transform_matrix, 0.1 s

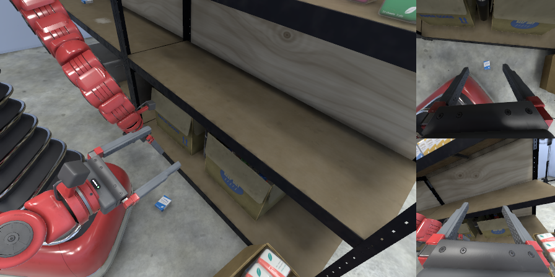R 502 -130 710, 60 80 -7, 72 -57 -39, 80. L 392 131 444, 22 33 -92, 83 -56 0, 80. Camera 595 -418 1028, 0 72 -69, 100 7 6
right matrix: 0.356 0.718 0.598 0.502 -0.185 -0.573 0.799 -0.130 0.916 -0.395 -0.071 0.710; gripper: 0.080
left matrix: 0.518 0.827 0.219 0.392 0.760 -0.562 0.325 0.131 0.392 -0.002 -0.920 0.444; gripper: 0.080

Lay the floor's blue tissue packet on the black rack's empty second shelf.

right matrix: 0.355 0.719 0.598 0.502 -0.185 -0.573 0.799 -0.130 0.916 -0.394 -0.071 0.707
left matrix: 0.518 0.827 0.219 0.392 0.760 -0.562 0.325 0.131 0.392 -0.002 -0.920 0.440
